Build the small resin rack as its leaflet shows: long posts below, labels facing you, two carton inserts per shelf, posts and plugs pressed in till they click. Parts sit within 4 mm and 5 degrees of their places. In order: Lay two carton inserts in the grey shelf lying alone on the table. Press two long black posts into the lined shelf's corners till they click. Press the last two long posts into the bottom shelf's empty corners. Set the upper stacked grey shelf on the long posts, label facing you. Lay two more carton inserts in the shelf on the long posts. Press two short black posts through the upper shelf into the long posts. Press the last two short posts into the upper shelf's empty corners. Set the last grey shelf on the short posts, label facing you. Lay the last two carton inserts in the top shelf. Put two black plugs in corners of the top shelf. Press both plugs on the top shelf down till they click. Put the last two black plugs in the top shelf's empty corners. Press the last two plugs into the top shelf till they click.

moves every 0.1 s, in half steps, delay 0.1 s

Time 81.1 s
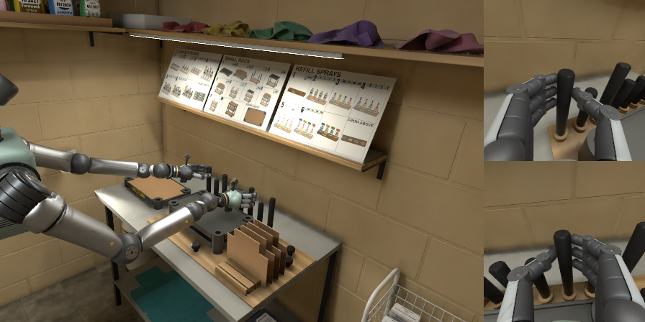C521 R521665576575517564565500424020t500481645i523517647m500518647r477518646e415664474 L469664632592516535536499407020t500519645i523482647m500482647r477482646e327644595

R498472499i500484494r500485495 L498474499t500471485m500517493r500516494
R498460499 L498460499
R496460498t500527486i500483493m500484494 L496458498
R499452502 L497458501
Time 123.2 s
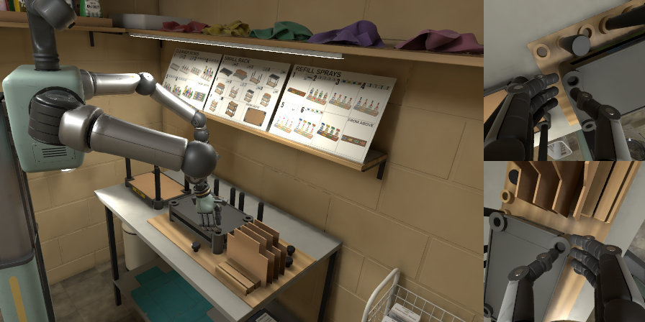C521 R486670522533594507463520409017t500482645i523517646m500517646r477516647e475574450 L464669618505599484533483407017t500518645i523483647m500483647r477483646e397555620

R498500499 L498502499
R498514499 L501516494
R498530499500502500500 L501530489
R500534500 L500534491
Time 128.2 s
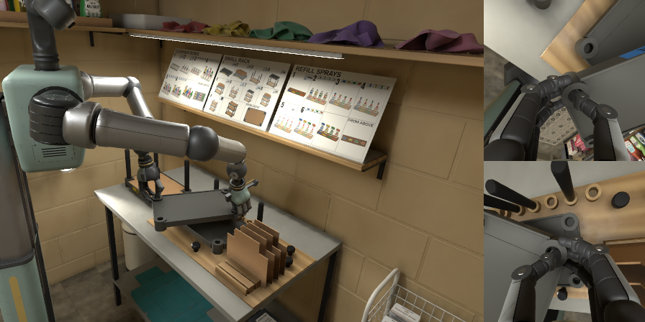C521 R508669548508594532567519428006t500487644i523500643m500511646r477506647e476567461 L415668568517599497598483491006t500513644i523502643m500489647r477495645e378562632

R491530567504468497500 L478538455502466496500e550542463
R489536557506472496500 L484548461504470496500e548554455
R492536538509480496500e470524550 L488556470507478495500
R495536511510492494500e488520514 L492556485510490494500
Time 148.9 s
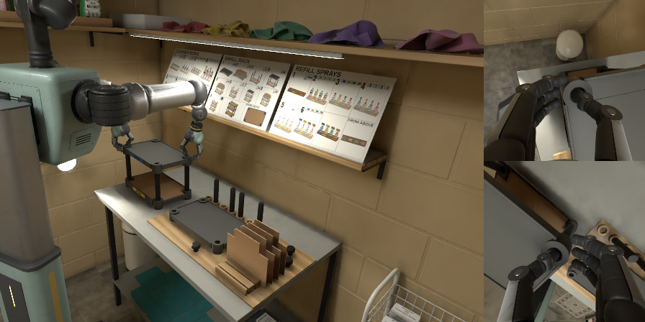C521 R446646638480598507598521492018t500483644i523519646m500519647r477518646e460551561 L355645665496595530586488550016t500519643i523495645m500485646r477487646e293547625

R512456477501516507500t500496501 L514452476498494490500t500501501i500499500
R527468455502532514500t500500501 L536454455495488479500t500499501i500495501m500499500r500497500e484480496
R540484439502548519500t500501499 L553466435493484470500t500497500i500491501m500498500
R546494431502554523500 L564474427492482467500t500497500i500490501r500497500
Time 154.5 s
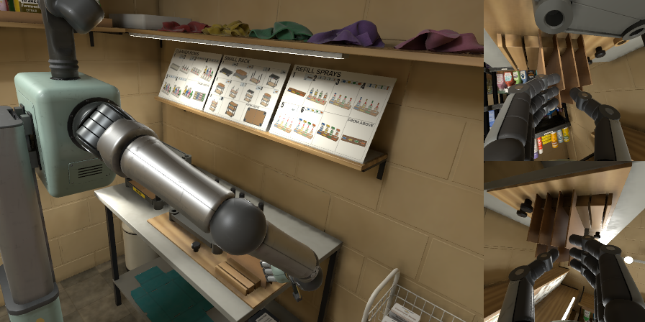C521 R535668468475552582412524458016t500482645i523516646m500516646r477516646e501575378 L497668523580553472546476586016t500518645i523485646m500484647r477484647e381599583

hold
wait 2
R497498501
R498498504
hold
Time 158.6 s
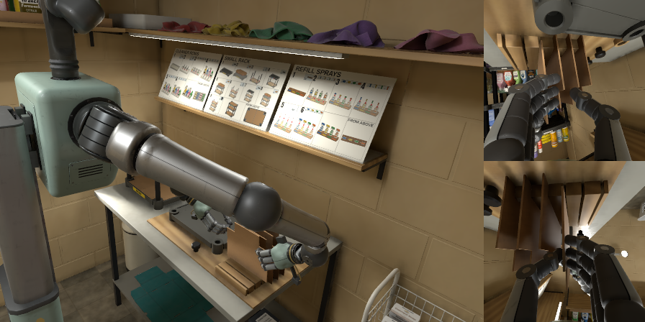C521 R530670479448557563426507433000t500492644i523509646m500509647r477509647e511577398 L497668523580552471546477586016t500518645i523485646m500484647r477485646e381599583

R497460505487472512500
R491456487489480508500
R481470453493490505500
R476484436 L506504496500498500500
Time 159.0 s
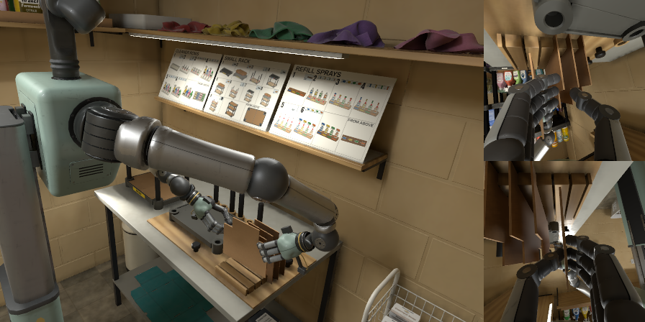C521 R529663476434558549438495422000t500493644i523509646m500509647r477509647e516571416 L497668523580552471546477586016t500518645i523485646m500484647r477484646e381599583

R480492447500502500500 L522514491
R488496471 L530520488502498501500
L527522487
Rt500512494i500492497m500489495r500490495 L522522482501498498500
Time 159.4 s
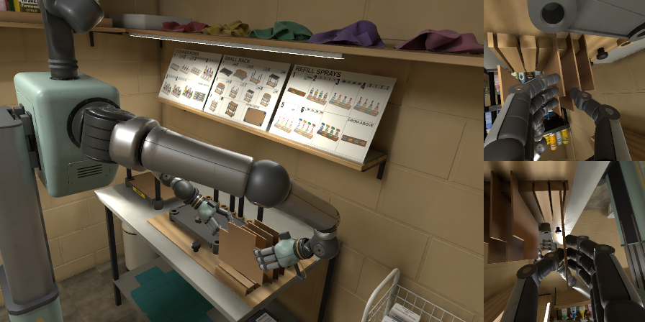C521 R526661466434557549437495422000t500493644i523509646m500509647r477509647e515568406 L502672520580553473545477586016t500518645i523485646m500484647r477484646e385601580

L519520480
L513514484
L505504491500500500500
hold
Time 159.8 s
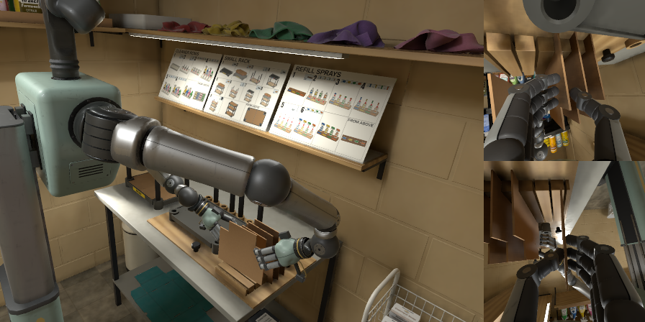C521 R526662467434558549438495422000t500493644i523510646m500509647r477508647e515567407 L506676517581552473544476587016t500518645i523485646m500484647r477484646e390605575

hold
hold
hold
hold
L497498501
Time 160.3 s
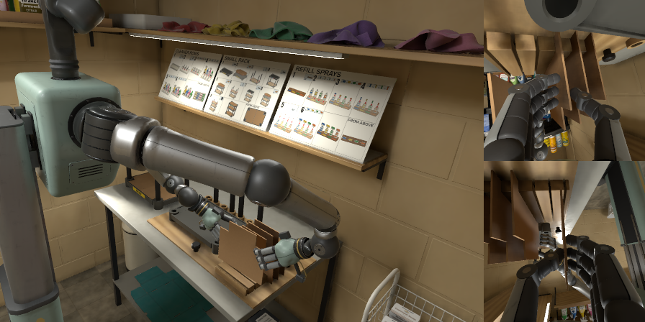C521 R526662467434558549438495422000t500493644i523510646m500509647r477508647e515567407 L506676517581552473544477587016t500518645i523485646m500484647r477484646e390605575

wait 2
Lt500497500i500502500m500504500r500503500
Rt500511495i500491496m500488494 Lt500496500i500504500m500505500r500505500
Lt500496500m500505500
Lt500496500i500504500m500506500r500505500
Lt500496500i500504500m500505500r500505500
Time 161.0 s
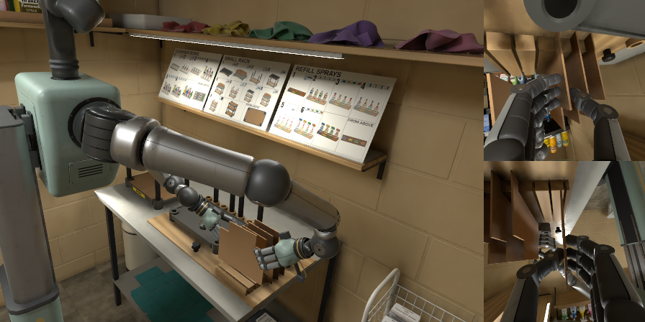C521 R526662467434558549438495422000t500493644i523509646m500508647r477508646e515568407 L506676517581552473544476587010t500515645i523487646m500488647r477488647e390605575

Lt500496500i500504500m500506500r500505500
Lt500498500i500504500m500506499r500505500
Lt500501500i500504500m500501499r500501500
Li500504500
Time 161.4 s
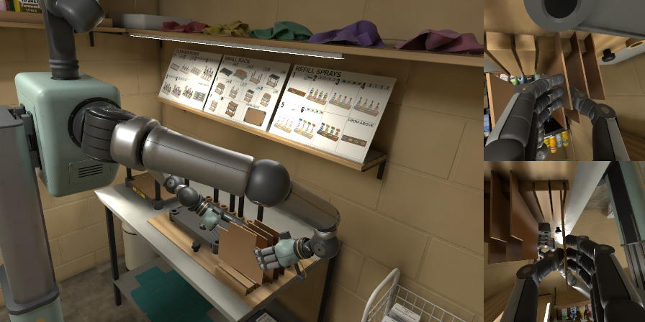C521 R526662467434558549438495422000t500493644i523509646m500508647r477508646e515567407 L506676517581552473544476587003t500513645i523491646m500492647r477492647e390605575

Lt500495498i500501500m500503499r500502499
Lt500488496i500502499m500507498r500506498
Lt500483493i500505497m500509497r500509497
L497486501500502500500t500483492i500507496m500509496r500509496
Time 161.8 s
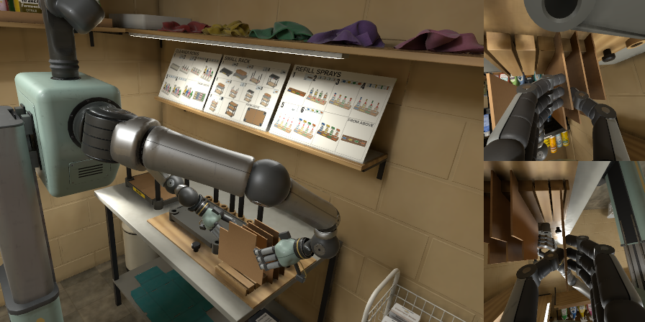C521 R526662467434557549438495422000t500493644i523509646m500508647r477508646e515568407 L506676517581552473544477587002t500513645i523492647m500493647r477493647e390605575

L499466502499504502500m500510496r500509496
L501460503496510504500e512466522
L501472503490520511500
L503484504487528513500
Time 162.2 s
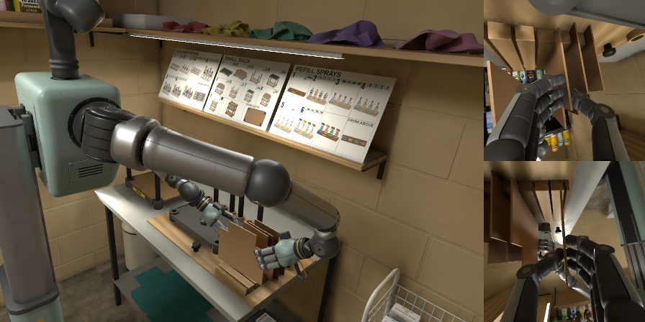C521 R526662467434557549438495422000t500493644i523509646m500508647r477508646e515568407 L506671517579553469548479585000t500511645i523493646m500494647r477493647e391601578

L503490504487530513500
Rt500510496m500488494r500490495 L501490503487530513500
L502488505486530515500
L502478505487530516500
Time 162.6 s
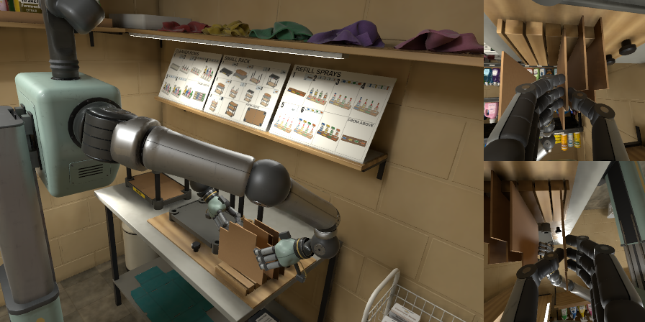C521 R526662467434558549438495422000t500493644i523509646m500508647r477508646e515568406 L507668517564557448567492574000t500510644i523493646m500494647r477494647e396594580

L501462503488528514500t500487494i500507497m500511495
L501462503490520511500
L499480502496510504500
hold
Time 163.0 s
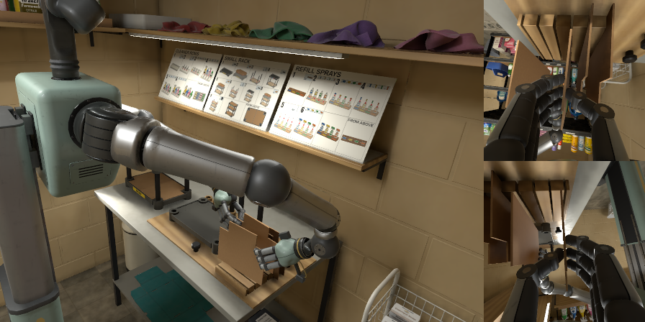C521 R526662467434557549438495422000t500492645i523509646m500508646r477508646e515567406 L507662518546557432580506560000t500509643i523493646m500493647r477494647e405586578

hold
Lt500488495i500508497r500510496
R495492497499502502500 L491490504500498500500
R491482495497504501500 L481474511499496502500
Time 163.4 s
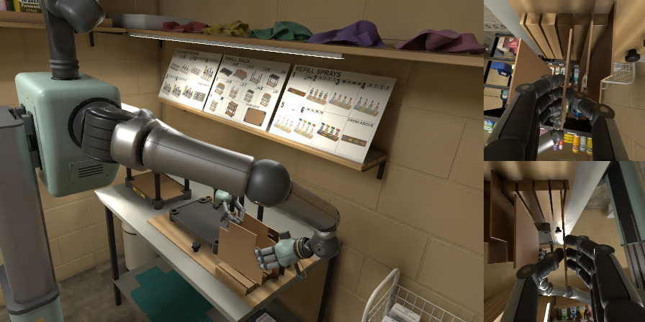C521 R526661467434558549438495422000t500492645i523509646m500508646r477508646e515567406 L507662518545557431581507559000t500509644i523492646m500493647r477494647e405586578

R488470492496508503500 L468456520498492504500
R484460487496512503500 L458440526496488504500
R482456487495512502500 L452436528496488504500
R482456487494512504500 L452434529496488504500
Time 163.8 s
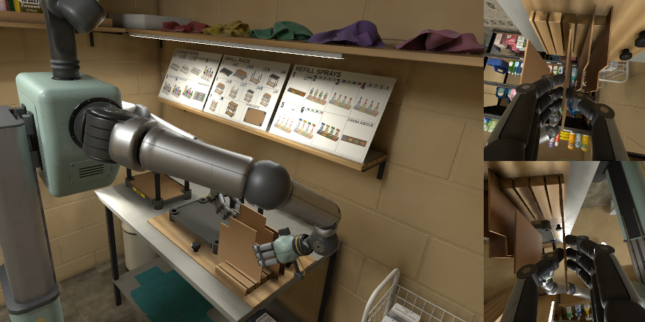C521 R524656466436558551433492426000t500492645i523509646m500508646r477508646e513565398 L502653522548557433577509563000t500509644i523493646m500494647r477494647e397582585

R486456488495514506500 L453434530495488506500
R487458487495514506500 L455436531495488506500e448466532
R486462488496510504500 L460440527496490504500
R487466491496508503500 L464448522496492503500
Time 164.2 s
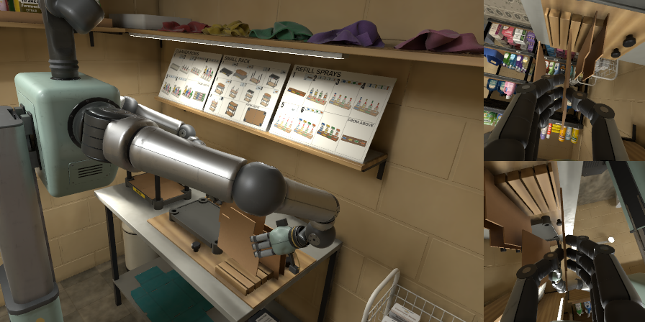C521 R521647463440558555427486434000t500492645i523509646m500508646r477508646e509561386 L492639528552557436570515570000t500509644i523493646m500494647r477494647e384576594

R489476495497506501500 L475466514496494503500
R495488497 L488486505
Lt500489495m500512494r500509495
hold
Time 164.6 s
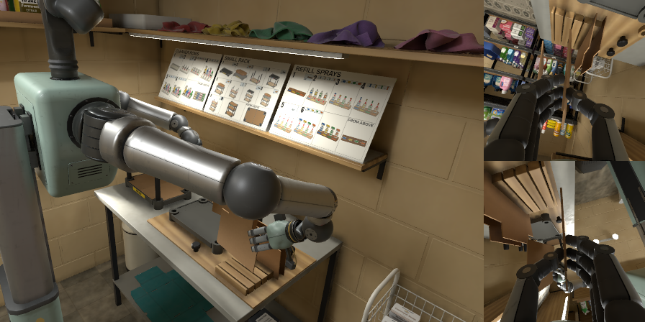C521 R520642461442559556424484437000t500492645i523509646m500508646r477508646e506559381 L487632532554557438566517573000t500509644i523493646m500494647r477494647e377572597

Ri500491496m500487494
L496498500
hold
R494498499 L494496499
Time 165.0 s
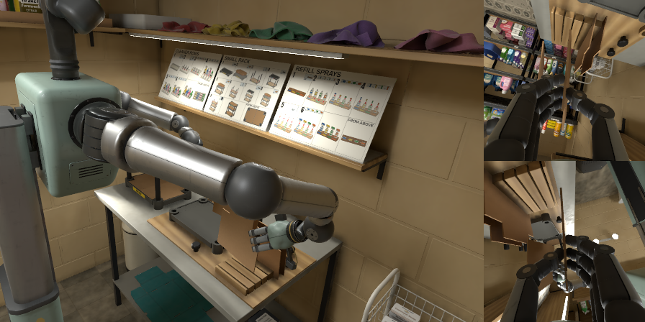C521 R520642461441558556424484437000t500492645i523509646m500508646r477508646e506559381 L487632532553557438566517573000t500509644i523493646m500494647r477494646e377572597

hold
hold
hold
B499502500
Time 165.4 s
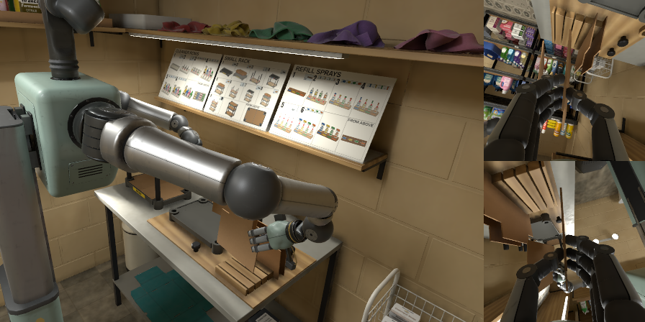C521 R520642461441558556424484437000t500492645i523509646m500508646r477508646e506560381 L487632531553557438566517573000t500509644i523493646m500494647r477494646e377572597

B497508501
B494516502
B490525503
B486533504
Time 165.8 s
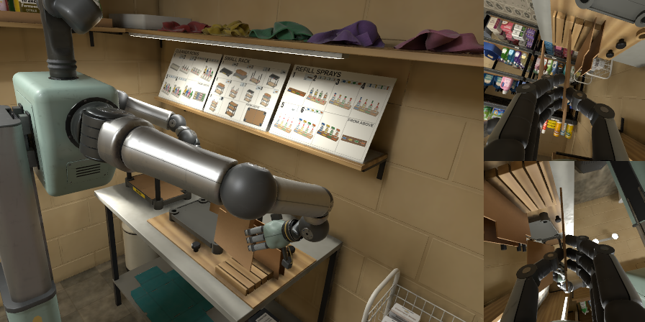C521 R516643464441558556424484437000t500492645i523509646m500508646r477508646e503559383 L483632534553557438566517573000t500509644i523493646m500494647r477494646e373572599

Lt500490496i500509496m500513494 B483541504
B481547505
B479553506
B478556506
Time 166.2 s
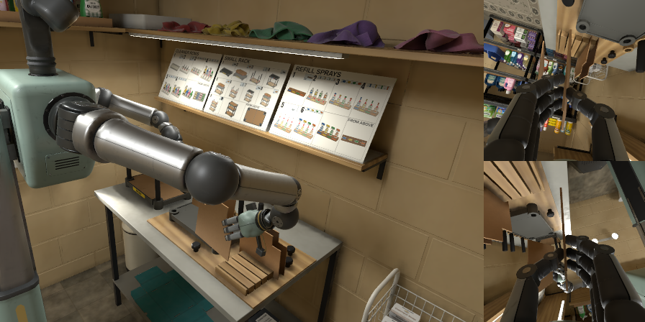C521 R497642476440559555425484436000t500492645i523509646m500508646r477508646e487559393 L463632545555557439565517574000t500510644i523493646m500494647r477494646e354572607

B476561507
Rm500486493 B474563507
B474564508
B475562507
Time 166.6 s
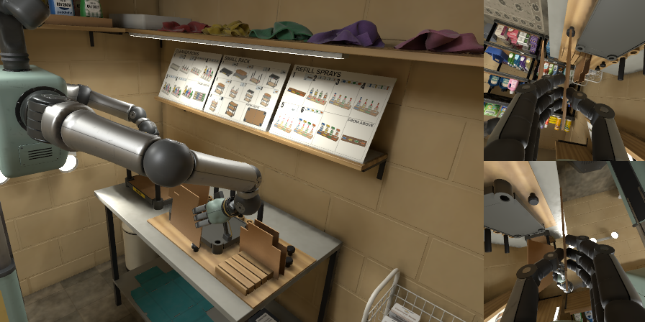C521 R471642492439558554426484434000t500492645i523509646m500508646r477508646e464559409 L436632561556557440564517575000t500510644i523493646m500494647r477494646e326572620

B476560507
R501500498 B477557507
L504500497 B478555506
B480549505
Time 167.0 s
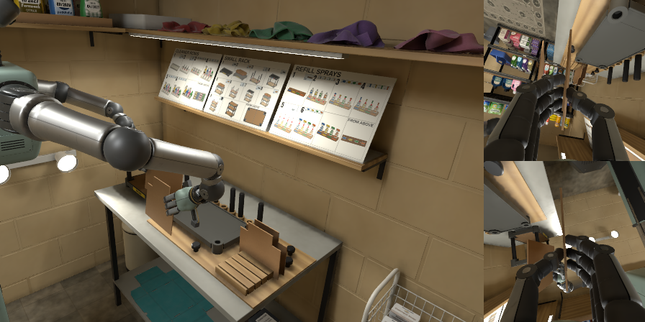C521 R445642507438559552428484433000t500492645i523509646m500508646r477508646e440560424 L408632575557557441562517577000t500510644i523493646m500494647r477494646e298572632

B483543505
B485537505
B488529503
B492520502
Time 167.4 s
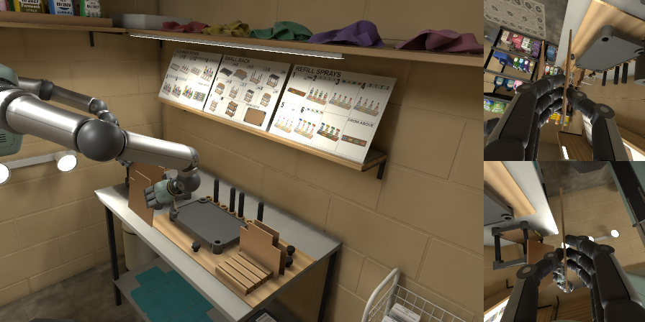C521 R427642518437559551429484432000t500492645i523509646m500508646r477508646e422559435 L389632585558557442561517577000t500510644i523493646m500494647r477494646e276572641

B496511501
hold
hold
hold
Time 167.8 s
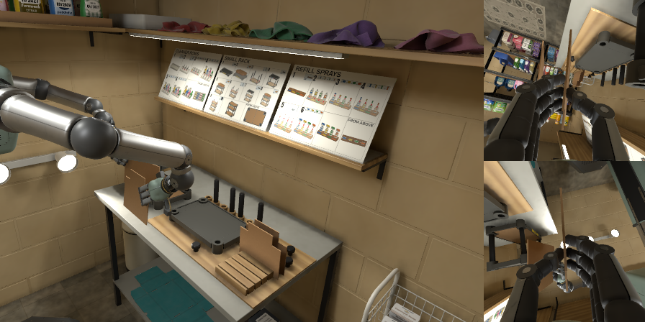C521 R423642520437559551429484431000t500492645i523509646m500508646r477508646e416560438 L385632587558557442561517578000t500510644i523493646m500494647r477494646e270572643

hold
Lt500490497m500513493
hold
hold
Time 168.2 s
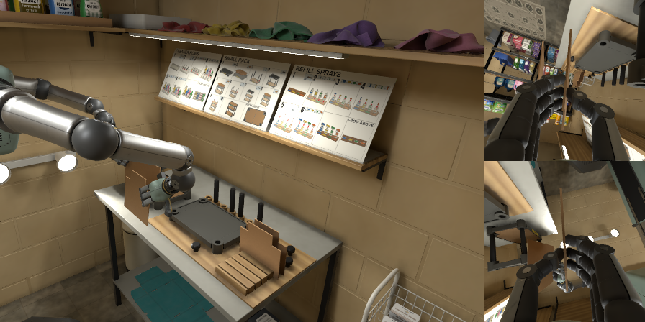C521 R423642519437559551429484431000t500492645i523509646m500508646r477508646e416559438 L385632587558557442561517578000t500510644i523493646m500494647r477495646e270572643

hold
hold
R496486516496514507500 L487488521492488503500
R495470536495528515500 L477476542482474504500
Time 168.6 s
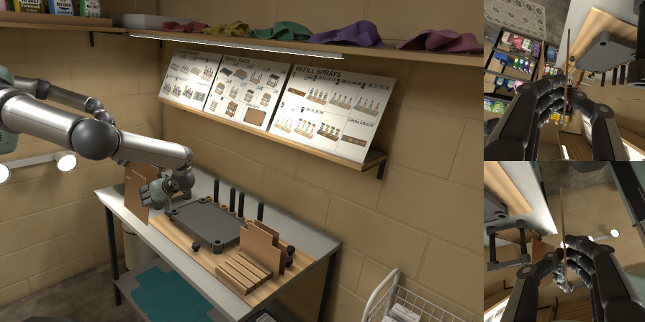C521 R424642520437558552428483432000t500492645i523509646m500508646r477508646e416559438 L385632587558557442560518578000t500510645i523493646m500494646r477495646e270572643

R492456552491538522500 L464466562475464505500
R491450563488546528500 L459460573470456507500
R492448565487550529500 L461458577470454507500
R496448565487554529500 L463458578470454507500
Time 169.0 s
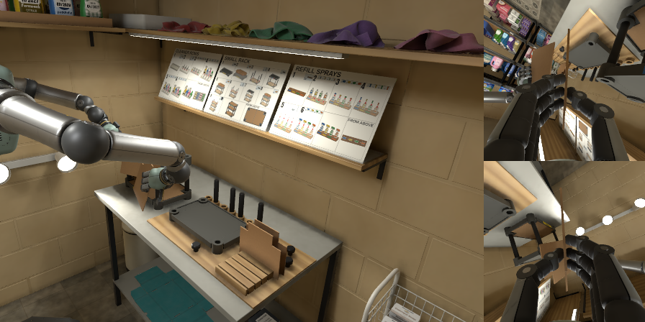C521 R423633532445553565416464459000t500492645i523509646m500508646r477508646e413560432 L378624602571550451534537587000t500510645i523493646m500494646r477495646e255573644

R498448566489554530500 L464458576467454508500
R494448569489554530500i500490495m500486492 L463458578467452508500e430482492
R491452572490552533500 L462464575466454505500e436480490
R486460576494550535500 L466470572465456503500
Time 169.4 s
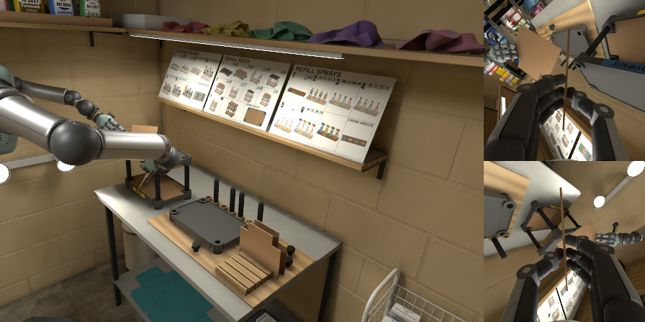C521 R423622547463549579418443497000t500492645i523509646m500508646r477508646e410559427 L371615619583545467501559581000t500510645i523493646m500494646r477495646e238570643

R478474583497548537500 L470484568462458501500
R470488590501546538500 L475498563460460495500
R464504594504542540500 L481512555460464491500
R462512593509538540500e523544556 L486520546461468489500
